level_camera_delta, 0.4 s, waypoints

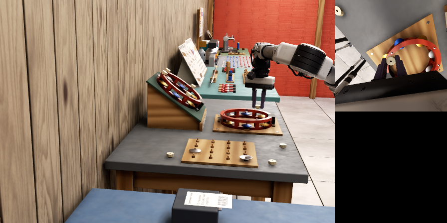R 379 374 1683, -1 100 0, -91 -1 42, 23. Base. Camera 490, 0 23 97, 100 -1 0

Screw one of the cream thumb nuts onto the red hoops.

R499500503500496500477 B500500500
